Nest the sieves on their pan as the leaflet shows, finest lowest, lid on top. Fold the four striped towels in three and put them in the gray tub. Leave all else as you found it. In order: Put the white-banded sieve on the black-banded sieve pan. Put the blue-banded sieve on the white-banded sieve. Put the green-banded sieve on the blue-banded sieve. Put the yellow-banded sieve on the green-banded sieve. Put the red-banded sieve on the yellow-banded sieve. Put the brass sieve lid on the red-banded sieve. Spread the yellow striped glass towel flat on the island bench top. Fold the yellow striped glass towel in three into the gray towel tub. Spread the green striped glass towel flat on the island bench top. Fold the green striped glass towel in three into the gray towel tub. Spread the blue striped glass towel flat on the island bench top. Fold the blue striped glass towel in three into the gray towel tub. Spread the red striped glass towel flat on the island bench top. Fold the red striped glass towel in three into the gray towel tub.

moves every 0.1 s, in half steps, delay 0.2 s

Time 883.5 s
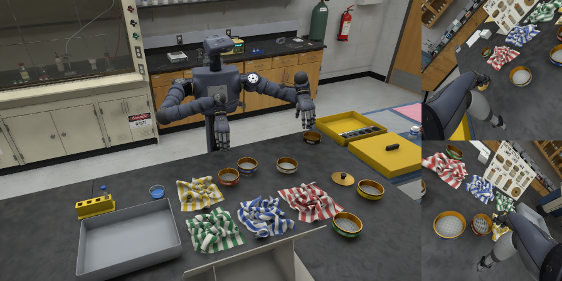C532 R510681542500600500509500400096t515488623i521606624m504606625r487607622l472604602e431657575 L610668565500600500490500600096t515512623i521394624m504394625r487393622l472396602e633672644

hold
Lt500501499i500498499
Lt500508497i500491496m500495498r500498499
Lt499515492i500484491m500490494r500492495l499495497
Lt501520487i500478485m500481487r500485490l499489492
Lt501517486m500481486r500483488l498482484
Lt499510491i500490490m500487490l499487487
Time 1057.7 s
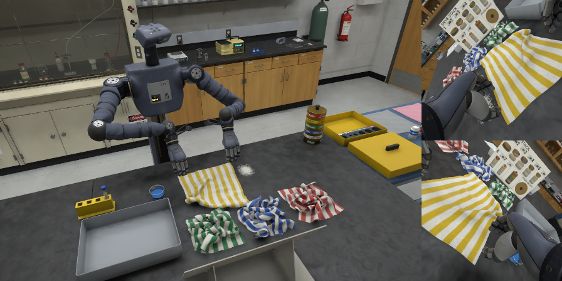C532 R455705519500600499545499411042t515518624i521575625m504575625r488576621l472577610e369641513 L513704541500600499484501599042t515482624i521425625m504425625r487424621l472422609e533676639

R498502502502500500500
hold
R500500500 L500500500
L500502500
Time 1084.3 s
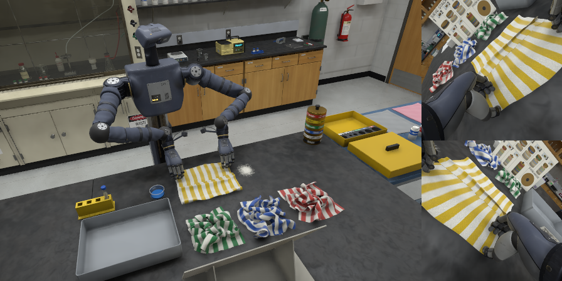C532 R448719530500600500545500411039t515520624i521573625m504574625r488574622l472577609e369644514 L506719548500600500483500599038t515480624i521427626m504427625r487426622l472424609e543660641

hold
Rt500504500i500496500m500496500r500495500l500495500 Lt500496500i501505500m500504500r500505500l500505500
Lt500495500i500506500m500505500r500506500l500506500
Ri500496500m500496500r500495500l500494500 Lt500495500i500506500r500506500l500506500
Rt500505500i500496500m500496500r500495500l500495500 Lt500495500i500507500m500505500r500506500l500505500
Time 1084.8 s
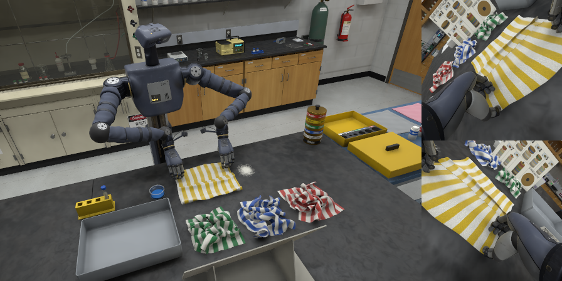C532 R448719530500600500545500411038t515520624i521573625m504573625r488573622l472576609e369644514 L506719548500600499483501599037t515480624i521427626m504427625r487427622l472425609e543660642

Ri500496500m500496500r500495500l500495500 Lt500495500i500507500m500505500r500506500l500505500
Ri500495500m500496500r500495500l500495500 Li500507500m500505500r500506500l500505500
Rt501505500i500495500m500496500r500495500l500495500 Lt500495500i500507499m500505500r500506500l500505500
Rt501505500i500495500m500496500r500495500l500495500 Lt500495500i500507499m500505500r500506500l500505500
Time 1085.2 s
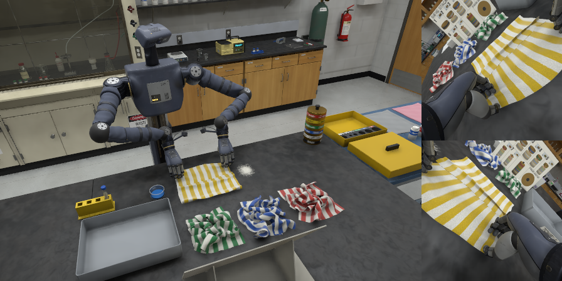C532 R448719530500600500545500411030t514523624i521567625m504568625r488566622l472568609e369644514 L506719548500600499484501599024t515473625i521435626m504434625r487436622l472432609e543660642

Rt501506500i500495500m500496500r500494500l500495500 Lt500495500i500506500m500505500r500506500l500505500
Rt501506500i500495500m500496500r500494500l500495500 Lt500495500i500505500m500505500r500506500l500504500
Rt500506500i500495500m500496500r500494500l500495500 Lt500495500i500505500m500505500r500506499l501504500
Rt500506500i500495500m500496500r500494500l500495500 Lt500494500i500506500m500505500r500506499l501504500
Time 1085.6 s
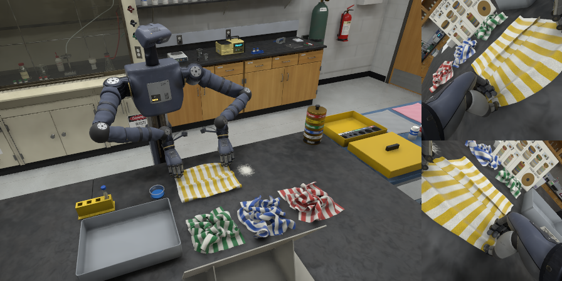C532 R448719530500600500545500411022t515525625i521562625m504564625r488561622l472563609e369644514 L506719548500600500483500599013t515469625i521442625m504440625r487442622l472438609e543660642

Rt500506500i500494500m500496501r500494500l501495500 Lt500493500i500506500m500505500r500506500l500504500
Ri500494499m500496500r500494500l501495500 Lt500492500i500507499m500505500l500504500
Rt500501500i500493500m500495500r500494500l500495500 Lt501496499m500506500r500503500l500504500
Ri500494499m500494499l500495500 Li500503499m500507499l500505500
